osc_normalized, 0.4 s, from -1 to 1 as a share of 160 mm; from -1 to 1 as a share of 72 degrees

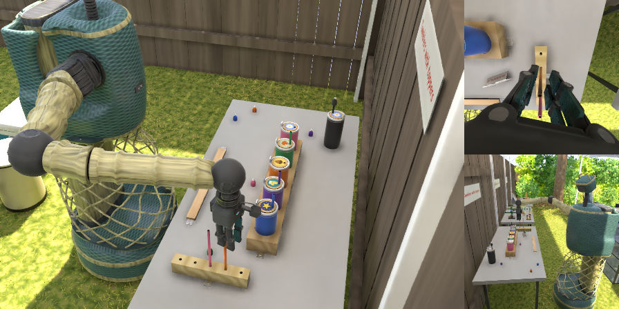R 779 -555 194, 1 0 -100, -20 -98 0, 23. Base. Camera 1065 -1313 1147, -27 73 -63, 94 34 -1

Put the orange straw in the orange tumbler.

[0.002, -0.005, 0.000, 0.000, 0.000, 0.000, 0.87, 0.000, 0.000, 0.000]
